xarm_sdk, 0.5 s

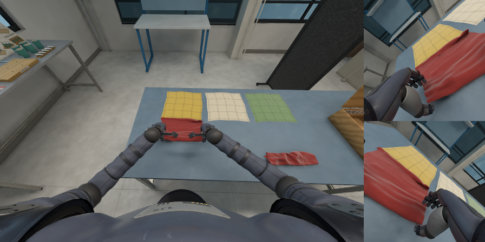R 493 -133 46, 4 0 -100, 100 -2 4, 57, tips 15 11 124, 21 82 125, 4 83 125, -13 83 122, -27 85 109. L 498 117 46, 3 0 -100, -100 2 -3, 56, tips 15 -11 124, 21 -83 125, 4 -82 125, -13 -83 122, -28 -85 110. Base. Head 0 54. Camera 123 0 716, 58 0 -81, 0 -100 0
right.set_servo_cartesian([493.0, -133.1, 45.7, 177.9, -0.2, 89.1])
right.set_gripper_position(503)
right.move_thumb(14.8, 10.6, 124.3)
right.move_index(21.3, 82.2, 125.3)
right.move_middle(3.7, 82.8, 125.4)
right.move_ring(-12.6, 83.4, 121.6)
right.move_little(-27.1, 84.8, 109.1)
left.set_servo_cartesian([498.5, 116.9, 46.5, -178.0, 0.3, -91.2])
left.set_gripper_position(500)
left.move_thumb(14.8, -11.1, 124.2)
left.move_index(21.0, -82.7, 125.2)
left.move_middle(3.8, -82.4, 125.2)
left.move_ring(-13.0, -82.7, 121.8)
left.move_little(-27.8, -85.0, 109.6)
base.move(0.0, 0.0, 0.0)
head.move(0.0, 54.3)

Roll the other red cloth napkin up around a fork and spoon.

right.set_servo_cartesian([493.1, -133.4, 16.6, 177.9, -0.2, 89.1])
right.move_thumb(14.9, 10.4, 124.3)
right.move_index(21.2, 81.6, 125.3)
right.move_middle(3.7, 82.1, 125.4)
right.move_ring(-12.6, 82.7, 121.6)
left.set_servo_cartesian([499.2, 116.2, 17.5, -178.0, 0.2, -91.2])
left.move_thumb(14.9, -10.9, 124.2)
left.move_index(21.0, -83.3, 125.2)
left.move_middle(3.9, -81.8, 125.2)
left.move_ring(-13.0, -82.9, 121.9)
left.move_little(-27.7, -85.0, 109.6)
head.move(-0.1, 54.3)
